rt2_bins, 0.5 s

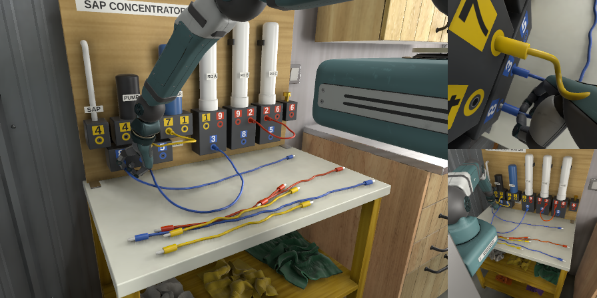R 713 325 65, 48 68 -55, -3 -62 -79, 0, tips 16 38 106, 19 55 108, 7 43 74. Camera -135 479 404, 82 -48 -32, -51 -86 1

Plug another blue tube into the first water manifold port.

0 130 126 128 128 128 128 254 129 132 126 129 124 125 128 128 125
